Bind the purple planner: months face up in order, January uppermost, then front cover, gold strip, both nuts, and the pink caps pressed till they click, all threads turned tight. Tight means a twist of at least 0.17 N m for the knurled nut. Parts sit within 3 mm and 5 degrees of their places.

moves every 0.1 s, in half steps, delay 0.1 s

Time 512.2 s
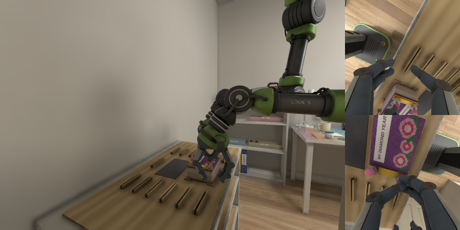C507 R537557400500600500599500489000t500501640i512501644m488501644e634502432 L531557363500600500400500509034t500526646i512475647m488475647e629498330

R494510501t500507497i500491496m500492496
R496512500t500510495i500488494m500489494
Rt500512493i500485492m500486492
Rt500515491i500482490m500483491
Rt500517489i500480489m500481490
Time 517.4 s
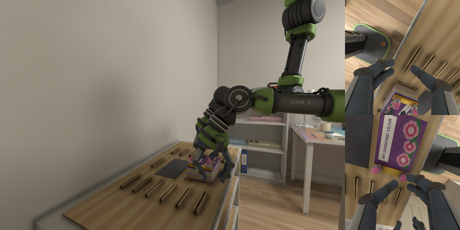C507 R535555400500600500599500489016t500482646i512516646m488516647e632501431 L531557363500600500400500509034t500526646i512475647m488475647e629498330

R500516500
R503518501
R503518501
R503516501
R503512501
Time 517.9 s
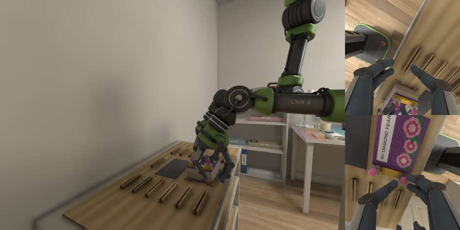C507 R535558400500600500599500489016t500482646i512516646m488516647e632501431 L531557363500600500400500509034t500526646i512475647m488475647e629498330

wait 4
R502498499
hold
hold
hold
Rt500505500i500496500m500495500
Rt500506500
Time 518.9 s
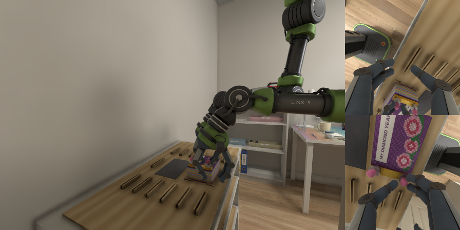C507 R535560400500600500599500489016t500482646i512516646m488516647e632501431 L531557363500600500400500509034t500526646i512475647m488475647e629498330

Rt500506500i500496501m500495500
Rt500501499i500499500m500499499
Rt500501499m500498499
R503498501t500503499i500497499m500496499
R503496501
R503492501m500497499
R503492501
